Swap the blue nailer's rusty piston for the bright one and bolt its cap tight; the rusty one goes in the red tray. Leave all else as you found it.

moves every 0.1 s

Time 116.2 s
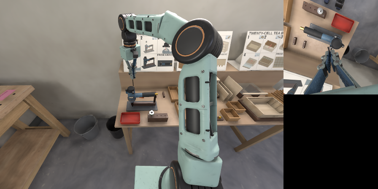C544 R483592387501600500427500431003e531523314

R501501502499450501500
R500498501500471501500
R500495500500497501500
R499494499500524500500
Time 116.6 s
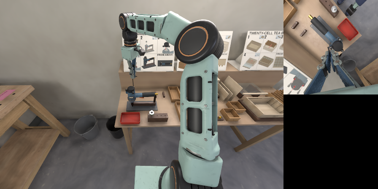C544 R483591387500600500449500414003e533524315

R498496499501544500500
R498500499501552500500
R499500499500553500500e493498496
R498500499500554500500
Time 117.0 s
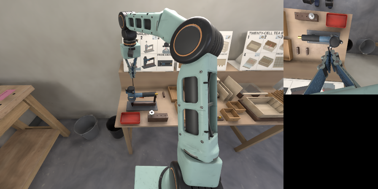C544 R482591387500600500403500474003e530522312

R498500500500555499500
R498499500500554499500
R498500501501554500500
R499500501501554500500
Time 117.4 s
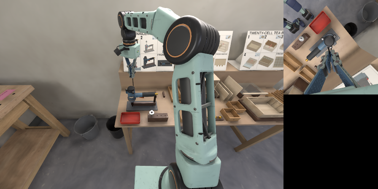C544 R481591387500600500410500544003e525521310

R499500501501553500500
R499500502501553500500e494499499
R499500502500554500500
R499500502500554500500
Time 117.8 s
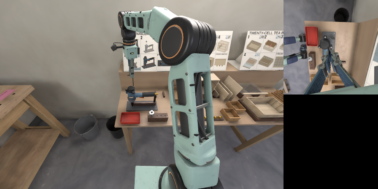C544 R481591388499600500479500598003e522520309

R499500502500554499500
R500500501501553499500
R501502501501548499500
R501504501500529500500
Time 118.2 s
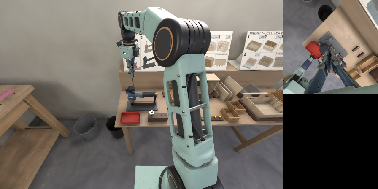C544 R481591388500600500549500587003e518520308

R500506501500511500500
R500505500
hold
hold
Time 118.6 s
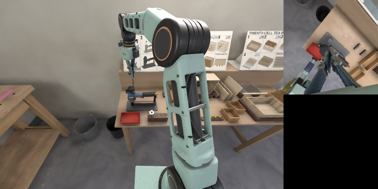C544 R481592388500600500552500585003e518520308

hold
R500501499499476500500
R499501498499452500500e509501505
R500502498499443500500
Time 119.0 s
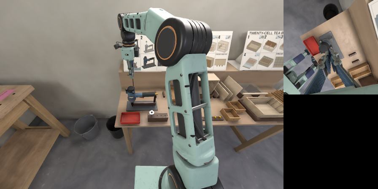C544 R481592388501600500520500598003e520520309

R501502498499444501500
R501502499499444501500
R501502499499443500500
R501502499499443500500
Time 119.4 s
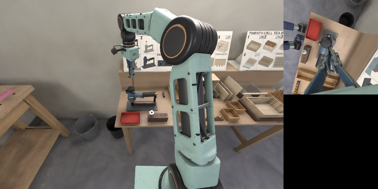C544 R481592387501600500432500573003e523520310

R502502499499443501500e512503505
R502502500499443501500
R502502500499444501500
R502502500499443500500
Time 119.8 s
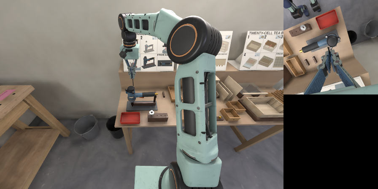C544 R482592387500600500400500497003e528521312

R502502501500443501500
R502502501499443501500e513506508
R501502502499443501500
R501502502499443500500
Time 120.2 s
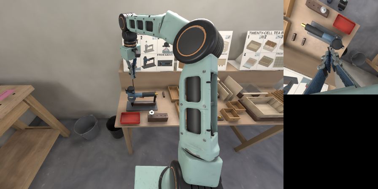C544 R483592387500600500428500431003e532523314

R500502502499442501500
R500502502499444501500
R500502502499443501500e511509510
R499502502499443501500
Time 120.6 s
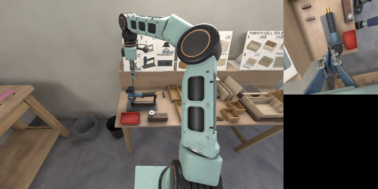C544 R483592388501600500504500400003e536526317

R499502502499442501500
R498502502499443501500
R498502502499444501500e509512510
R498502501499443501500
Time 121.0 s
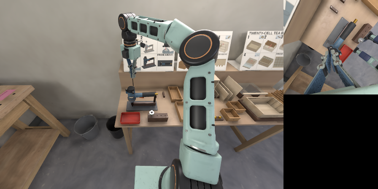C544 R482592389501600500584500446003e539530321

R499502501499447501500
R499502501499466501500
hold
R500502500500498500500
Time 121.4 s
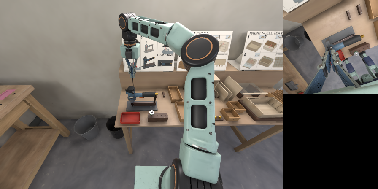C544 R482592389500600500599500484003e540533324

hold
hold
hold
R500496500
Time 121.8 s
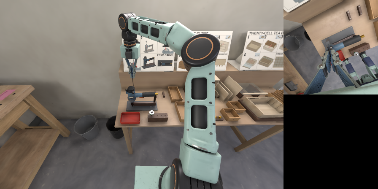C544 R482592389500600500599500484003e540533323

R502490499
R512487494499504500500
R524490487497508501500
R540498478496512502500e536487480
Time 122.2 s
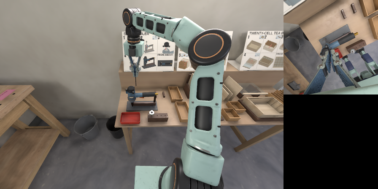C544 R489588385499600498597501476003e544530320

R551506472495515503500
R557511469494517503500
R555513469493517503500
R552519471494516502500
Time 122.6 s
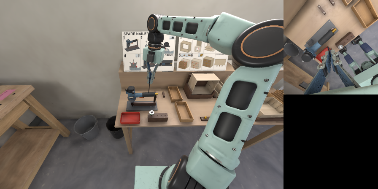C544 R513593372493599492589502454003e562523305

R549524473494514502500
R546530475495513502500
R542534477496512502500e526502478
R539537478496511501500e525505481
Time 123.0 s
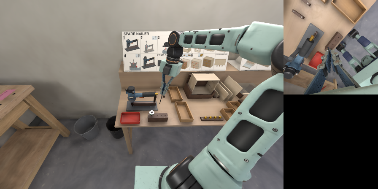C544 R532606362488598487578501437003e575522293

R537538480496510501500
R527537485497507501500
R516536490498504500500
R507529496
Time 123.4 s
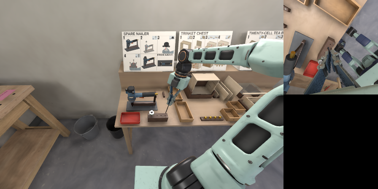C544 R542622356485598484572499430003e582525289

R502519499
R500509500
hold
hold
hold
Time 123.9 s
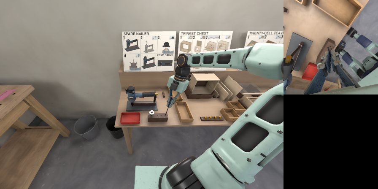C544 R542626356486598484572499431003e583526290

R500501501
R499503501
R498505501501501500500
R498506501
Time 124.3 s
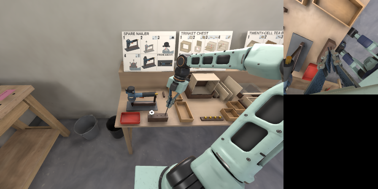C544 R542627356486598485572500430003e583527291

R500505500
R500505500
R500505500
R500500500
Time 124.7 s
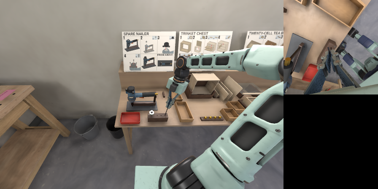C544 R542629357485598485571500430003e584527292

hold
hold
hold
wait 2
R500498500499499501500
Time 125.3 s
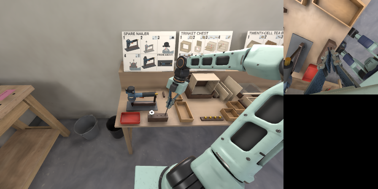C544 R542629356486598485571500430003e583527291

R500496500
R500497501
R501499501
hold
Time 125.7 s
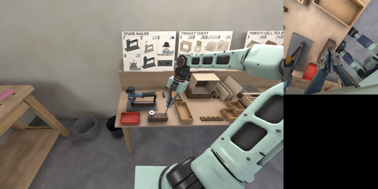C544 R542627357485598485572500431003e584527291

hold
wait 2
R500501500
R501502500500501499500
R501503500
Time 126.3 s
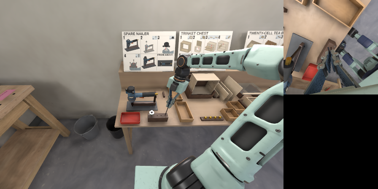C544 R542628357485598485572500430003e584527292

R500505500
R500506500
R500506500
R500505500
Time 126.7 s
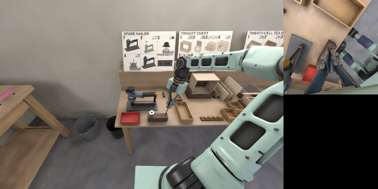C544 R542630357486598485571499430003e584528292

R500500500
hold
hold
hold
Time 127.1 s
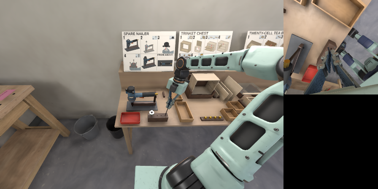C544 R542630357486598485571499430003e584528292

hold
hold
R502501501498499503500
R504501503495499506500
R505502505493500508500
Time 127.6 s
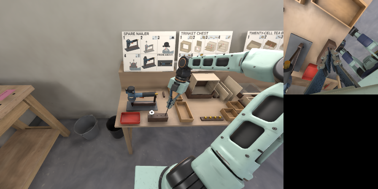C544 R543630358480596480572500431003e586531294

R505503505492500508500
R504503505493500507500
R503503504494500505500
R501502502497500503500
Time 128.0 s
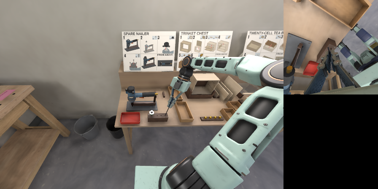C544 R545632360471591470572500430003e590540300

R500501500499500502500
hold
hold
R499500500
hold
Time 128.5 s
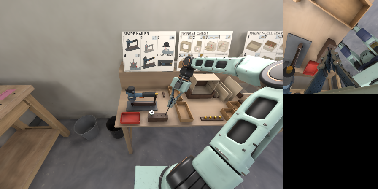C544 R545632360471591470572500430003e591540300

R499500500499500501514
hold
hold
hold
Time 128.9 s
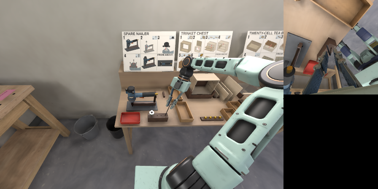C544 R545632360470591470572500431020e591541301

hold
hold
R503492502
R505483506500501499540
R501472510501504498540
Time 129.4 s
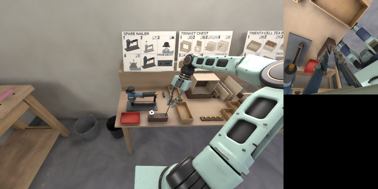C544 R546628361470591470571500430022e590540301

R492464513502508496540
R474460515504516490500
R455460515506524486500
R445463514507527485500
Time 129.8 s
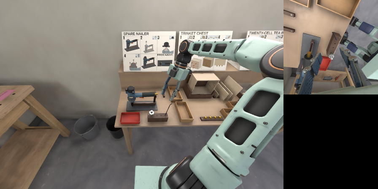C544 R539614366475594479558497418062e578527298

R444467515506526486500
R443475515505522489500e455482506
R440482515505518491500e460492513
R439490515504515493500
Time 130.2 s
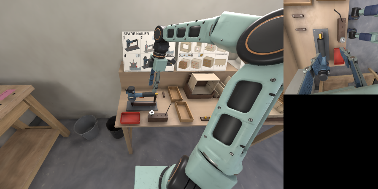C544 R511600373490599495521497402062e557517300

R437495514503512494500
R439498513503510495500
R444498512503508496500
R457498509502506497500
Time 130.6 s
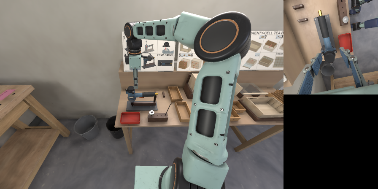C544 R484598379498600499506499400062e540521311

R473499506502504498500
R488500503
R497500501
hold
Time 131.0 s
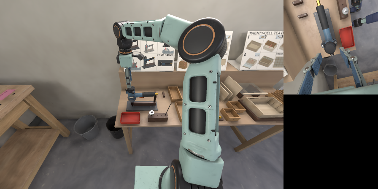C544 R477598380500600500502500400062e535523314

hold
R501508500500500501494
R501517501
R501520502
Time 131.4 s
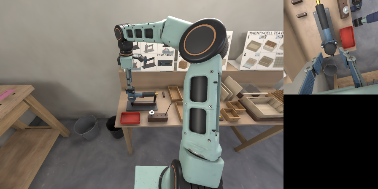C544 R477602381499600500502500400056e536523314

R500519501
R500514500
R500510499
hold
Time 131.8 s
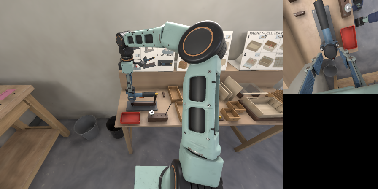C544 R477608381499600500502500400056e536525315

R500501500
hold
R500500500500500500460
R500500500500500500460
R500500500500500500460
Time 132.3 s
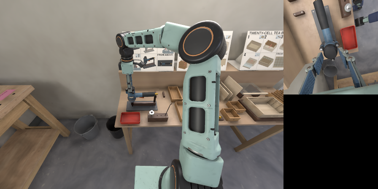C544 R478609381499600500502500400053e536525315

R500500500500500500460
R500500500500500500490
R500500500500500500490
R500500500500500500490
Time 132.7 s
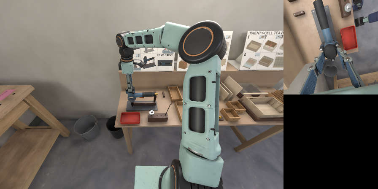C544 R478609381499600500502500400043e536525315

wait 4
R500497500
R500494500
R499488500
R499483500e500500500
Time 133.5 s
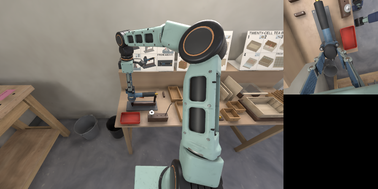C544 R478607381499600500502500400043e536524315

R500481500
R501484500
R500490501
hold
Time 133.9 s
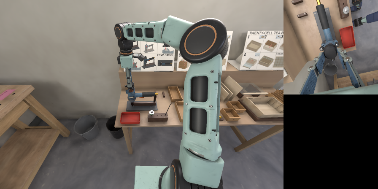C544 R477599381499600500502500400043e536523314

hold
hold
R500500507
R500500517
